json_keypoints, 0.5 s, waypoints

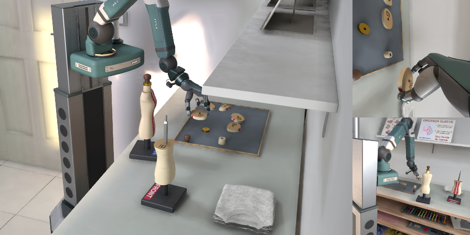R 572 72 159, 48 -40 -78, 65 76 2, 39, tips 16 9 125, 16 82 126, 6 44 68. Base. Camera 1542 -1178 861, -60 68 -42, 74 67 3
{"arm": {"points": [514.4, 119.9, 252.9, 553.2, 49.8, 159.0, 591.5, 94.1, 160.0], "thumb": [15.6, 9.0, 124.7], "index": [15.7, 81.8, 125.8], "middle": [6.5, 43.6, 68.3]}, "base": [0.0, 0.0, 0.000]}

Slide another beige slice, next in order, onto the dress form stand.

{"arm": {"points": [598.9, -15.6, 352.2, 623.0, -89.8, 258.5, 659.8, -65.8, 259.2], "thumb": [15.8, 12.1, 124.6], "index": [15.5, 78.7, 125.7], "middle": [6.4, 43.6, 68.7]}}
